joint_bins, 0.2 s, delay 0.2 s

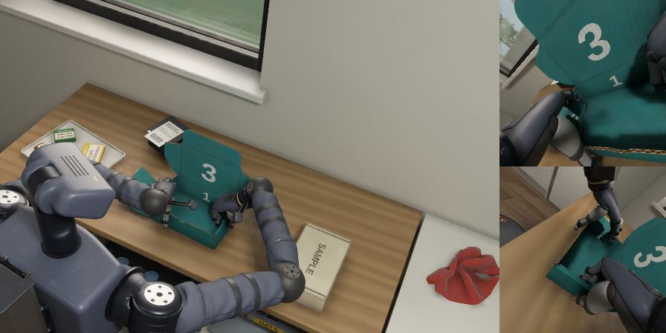R joints 73 34 -79 81 102 -68 -55, 553 -96 814, 3 -6 -100, -9 99 -7, 6, tips 15 35 124, 23 56 124, 6 56 123, -10 43 54, -22 42 51. L joints 66 23 -84 114 22 -114 105, 507 83 827, 17 10 -98, -86 -48 -19, 96, tips 15 21 119, 21 -113 119, 5 -113 121, -13 -114 117, -29 -112 97. Torso joints 602. Base. Camera -410 -649 2160, 64 33 -70, 52 -85 8

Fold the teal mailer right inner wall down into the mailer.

128 129 128 130 127 130 131 22 128 123 129 127 130 128 128 129 128 129 128 127 128 128 128 128 128 128 128 128 128 128 255 128 128 128 128 128 128 128 127 128 128 128 128 128 128 128 128 128 128 128
